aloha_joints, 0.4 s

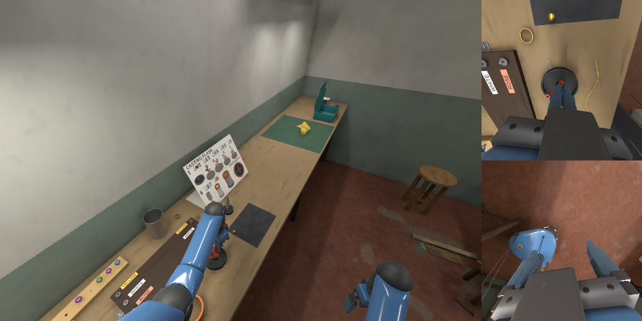R joints 33 -1 111 0 -110 -33, 368 -402 121, 0 0 -100, 0 -100 0, 94. L joints -12 30 62 0 -92 -34, 602 106 89, 0 0 -100, -72 -69 0, 6. Torso joints 830. Base. Camera 118 1 911, 80 1 -60, 2 -100 0
[-0.206, 0.527, 1.075, 0.002, -1.601, -0.601, 0.06, 0.575, -0.013, 1.933, -0.001, -1.919, -0.576, 1.00, 0.830, 0.000, 0.000, 0.000]

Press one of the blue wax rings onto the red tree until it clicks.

[-0.205, 0.534, 1.021, 0.002, -1.554, -0.612, 0.00, 0.575, -0.013, 1.932, -0.001, -1.919, -0.576, 1.00, 0.830, 0.000, 0.000, 0.000]
